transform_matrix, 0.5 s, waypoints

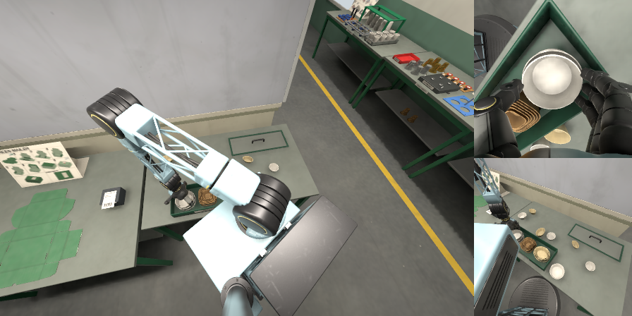R 514 165 79, 1 0 -100, 98 20 1, 112, tips 0 -69 176, 30 59 178, 0 67 179, -30 58 178. Base. Camera -8 158 1184, 40 -35 -85, -66 -75 0
matrix: -0.198 0.980 0.013 0.514 0.980 0.198 -0.001 0.165 -0.003 0.013 -1.000 0.079; gripper: 0.112; thumb: 0.000 -0.069 0.176; index: 0.030 0.059 0.178; middle: 0.000 0.067 0.179; ring: -0.030 0.058 0.178
base: 0.000 0.000 0.000

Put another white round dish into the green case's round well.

matrix: -0.198 0.980 0.016 0.515 0.980 0.198 0.000 0.166 -0.003 0.015 -1.000 0.076; gripper: 0.119; thumb: 0.000 -0.072 0.176; index: 0.030 0.064 0.178; middle: 0.000 0.072 0.179; ring: -0.030 0.063 0.178
